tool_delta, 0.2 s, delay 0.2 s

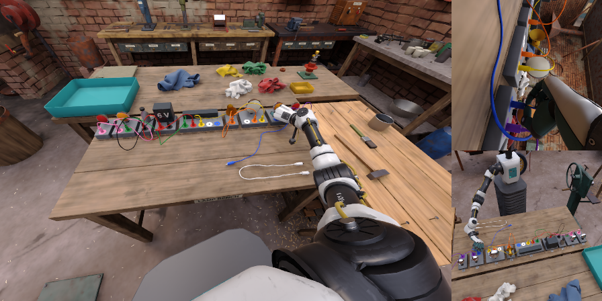R 315 528 710, 17 48 86, -94 -18 28, 0, tips 16 38 105, 19 56 107, 6 45 63, -10 41 57, -22 41 51. Base. Camera 1391, 2 77 63, 100 -3 0

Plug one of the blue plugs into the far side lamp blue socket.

R508496504501501500501t502505498i502494498m500500500r500501499l500500500 B500500500
